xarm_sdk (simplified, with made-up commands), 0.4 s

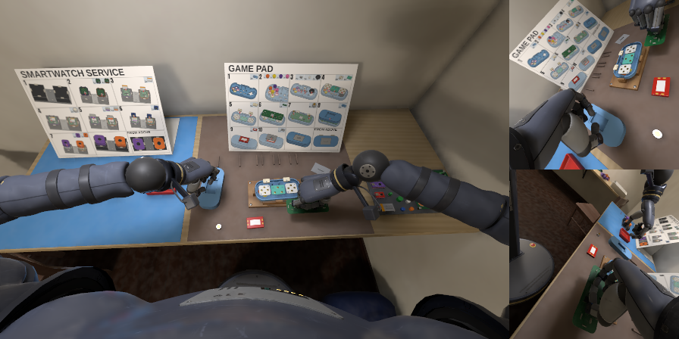R 369 -135 57, 0 0 -100, -11 99 0, 5, tips 17 32 107, 18 61 108, 7 44 63, -10 42 57, -22 41 51. L 397 167 88, 0 0 -100, -83 55 0, 6, tips 18 -32 106, 18 -62 108, 6 -44 74, -10 -40 66, -22 -39 60. Base. Head 4 58. Camera 118 4 652, 53 4 -85, 7 -100 0
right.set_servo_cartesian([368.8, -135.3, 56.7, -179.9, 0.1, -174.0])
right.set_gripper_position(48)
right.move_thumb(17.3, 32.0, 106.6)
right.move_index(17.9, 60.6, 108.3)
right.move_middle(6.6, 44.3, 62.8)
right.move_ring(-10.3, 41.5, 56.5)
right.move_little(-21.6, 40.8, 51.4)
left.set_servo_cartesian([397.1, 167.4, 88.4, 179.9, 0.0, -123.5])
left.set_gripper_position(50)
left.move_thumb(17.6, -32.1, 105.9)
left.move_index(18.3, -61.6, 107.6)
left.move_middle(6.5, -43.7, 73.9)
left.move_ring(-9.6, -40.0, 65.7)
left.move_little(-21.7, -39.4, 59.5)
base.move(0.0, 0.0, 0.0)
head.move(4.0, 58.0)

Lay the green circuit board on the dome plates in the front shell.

right.set_servo_cartesian([424.6, -59.0, 51.5, -179.9, 0.0, -174.4])
right.set_gripper_position(0)
right.move_thumb(18.1, 38.4, 103.2)
right.move_index(19.0, 52.9, 104.6)
right.move_middle(6.6, 44.8, 62.8)
right.move_ring(-10.2, 43.5, 55.6)
right.move_little(-21.2, 40.9, 51.2)
left.set_servo_cartesian([398.0, 168.1, 88.3, 179.9, -0.1, -123.4])
left.move_thumb(17.5, -31.9, 106.5)
left.move_index(18.2, -61.5, 107.6)
left.move_middle(6.5, -43.9, 73.9)
left.move_ring(-9.6, -39.9, 65.7)
left.move_little(-21.6, -39.4, 59.6)
base.move(0.1, 0.0, 0.0)
